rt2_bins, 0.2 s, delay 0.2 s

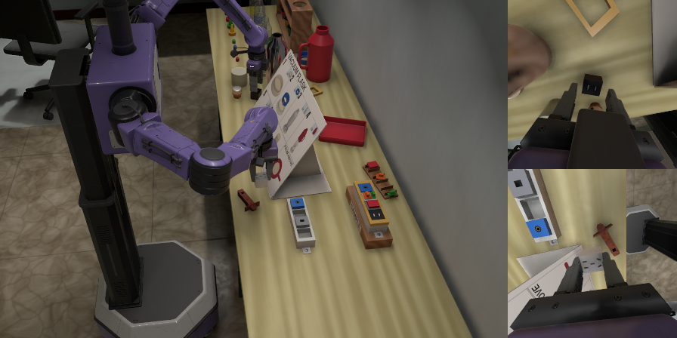R 415 -180 107, 0 1 -100, -100 -2 0, 38. L 477 401 62, 0 0 -100, -45 -89 0, 55. Base. Camera 249 -1343 1185, 9 74 -67, 99 -12 0

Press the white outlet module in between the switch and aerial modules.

0 156 105 126 129 129 126 255 128 128 128 128 128 128 106 128 128 128
